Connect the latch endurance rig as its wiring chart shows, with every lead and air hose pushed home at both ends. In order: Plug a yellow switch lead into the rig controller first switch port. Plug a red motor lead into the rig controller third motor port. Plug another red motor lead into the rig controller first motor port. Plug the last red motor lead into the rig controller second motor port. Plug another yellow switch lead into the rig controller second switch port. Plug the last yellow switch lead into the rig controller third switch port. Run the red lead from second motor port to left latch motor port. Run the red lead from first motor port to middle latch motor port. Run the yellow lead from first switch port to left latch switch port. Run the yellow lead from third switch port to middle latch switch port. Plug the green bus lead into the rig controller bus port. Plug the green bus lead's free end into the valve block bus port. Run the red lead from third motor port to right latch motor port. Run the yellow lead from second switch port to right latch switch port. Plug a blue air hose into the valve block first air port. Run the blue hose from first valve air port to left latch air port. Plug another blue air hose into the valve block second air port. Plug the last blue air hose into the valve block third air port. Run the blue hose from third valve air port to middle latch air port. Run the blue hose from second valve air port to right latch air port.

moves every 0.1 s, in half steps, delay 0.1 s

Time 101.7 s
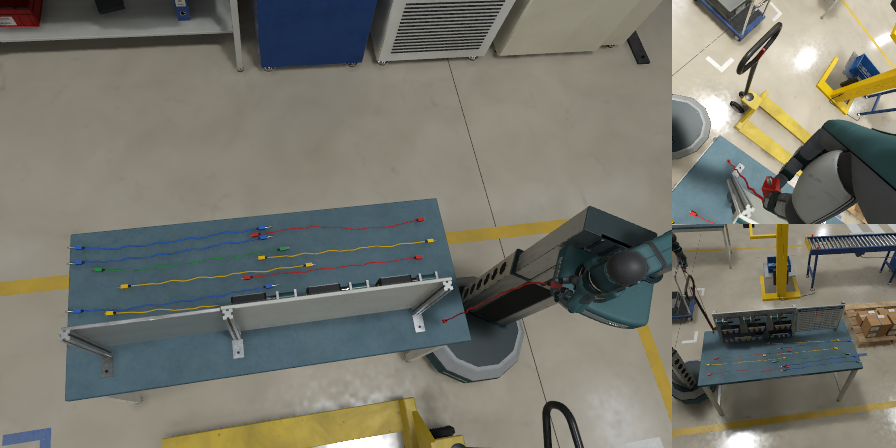C568 R676793329485582555495555417001t516535623i516557625m507545563e759761357

hold
hold
hold
hold
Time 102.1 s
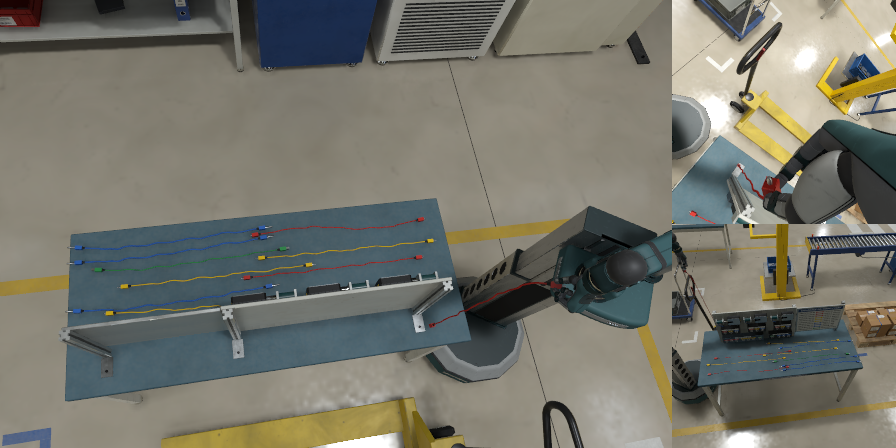C568 R676793329485582555495555417001t516535623i516557625m507545563e759761357

hold
hold
hold
hold
